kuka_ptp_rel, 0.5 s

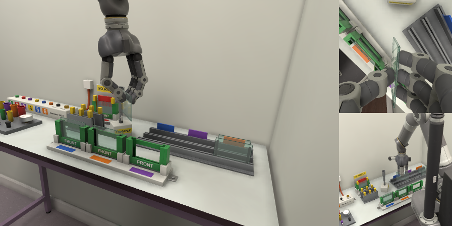R joints -49 18 -33 125 -1 40 22, 494 123 200, 12 -5 -99, 92 -38 13, 0, tips 0 -12 175, 30 10 178, 0 9 178, -30 9 178. Torso joints 821. Camera 120 -325 328, 76 58 -30, 62 -78 7

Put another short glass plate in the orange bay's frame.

PTP_REL {A1 6.19, A2 -5.19, A3 10.14, A4 10.11, A5 2.53, A6 -9.48, A7 -31.24}
